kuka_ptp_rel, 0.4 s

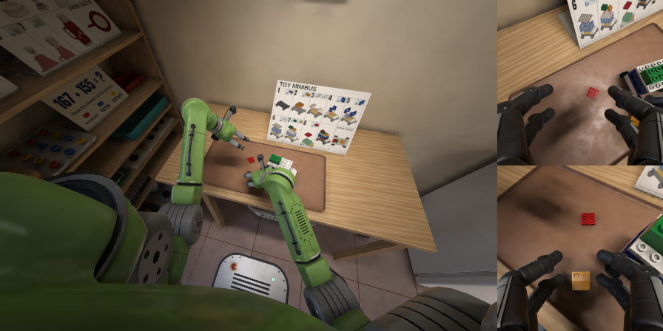R joints -36 -34 68 77 25 -86 115, 477 84 68, 51 36 -78, 58 -82 0, 44, tips 19 -30 147, 18 30 147, -18 30 147, -18 -31 147. L joints 12 -28 95 51 59 -110 89, 574 199 172, 49 -30 -82, -52 -86 0, 72, tips 18 44 147, 18 -44 147, -18 -44 146, -18 44 147. Torso joints 661. Base. Head 15 56. Camera 101 20 697, 54 15 -83, 26 -96 0

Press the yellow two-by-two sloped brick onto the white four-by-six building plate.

R: PTP_REL {A1 0.04, A2 0.57, A3 -3.19, A4 -1.35, A5 -1.84, A6 5.02, A7 -1.89}
R: GRIP(32.5)
R: SET_thumb({thumb_x 0.0, thumb_y 6.9, thumb_z -0.1})
R: SET_index({index_x 0.0, index_y -7.2, index_z -0.1})
R: SET_middle({middle_x 0.0, middle_y -6.8, middle_z -0.1})
R: SET_ring({ring_x 0.0, ring_y 6.7, ring_z 0.6})
L: GRIP(72.3)
